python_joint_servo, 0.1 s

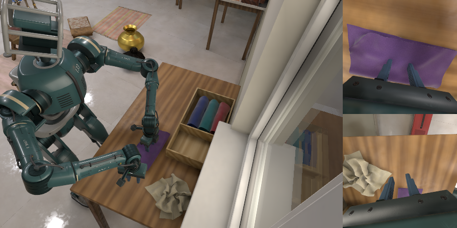R joints 94 36 -103 88 94 -79 -51, 508 -177 118, -1 0 -100, -98 -21 1, 31. L joints 78 22 -100 87 79 -75 64, 467 66 14, 1 0 -100, 7 100 0, 42. Torso joints 372. Base. Camera 780 -563 1102, -21 62 -76, 92 39 6
right.servo_j([1.643, 0.627, -1.806, 1.545, 1.637, -1.387, -0.881])
right.gripper.move(0.031)
left.servo_j([1.366, 0.380, -1.754, 1.518, 1.384, -1.302, 1.110])
left.gripper.move(0.042)
torso.move(0.372)
base.move(0.000, 0.000, 0.000)

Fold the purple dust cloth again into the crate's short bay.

right.servo_j([1.643, 0.626, -1.806, 1.542, 1.638, -1.388, -0.883])
left.servo_j([1.362, 0.379, -1.756, 1.514, 1.381, -1.297, 1.109])
left.gripper.move(0.036)
